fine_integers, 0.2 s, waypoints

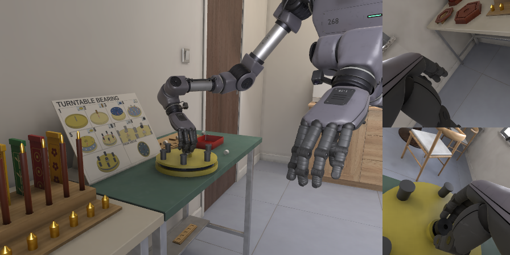R 420 -416 75, 0 -1 -100, -1 100 -1, 28, tips 16 26 124, 22 69 125, 5 70 126, -12 64 122, -32 65 109. L 603 194 204, 0 0 -100, -100 0 0, 96, tips 15 12 123, 26 -105 124, 5 -106 125, -16 -106 122, -40 -102 103. Base. Camera 1047 420 360, -60 -78 -19, -79 61 1
42050,-41556,7511,-232,31408,-110,2838,1554,2641,12431,2247,6926,12540,500,7033,12606,-1225,6362,12185,-3178,6475,10930,60283,19377,20446,22212,-22203,3,9600,1501,1199,12308,2592,-10544,12443,500,-10621,12530,-1612,-10634,12168,-3973,-10203,10318,0,0,0

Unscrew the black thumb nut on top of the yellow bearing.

41952,-41485,7485,7623,30464,-41,3434,1557,2291,12435,2247,7289,12558,500,7381,12606,-1224,6757,12185,-3276,6818,10930,60270,19372,20444,22216,-22201,3,9600,1499,1199,12308,2592,-10544,12443,500,-10621,12530,-1612,-10634,12168,-3973,-10203,10318,13,1,0
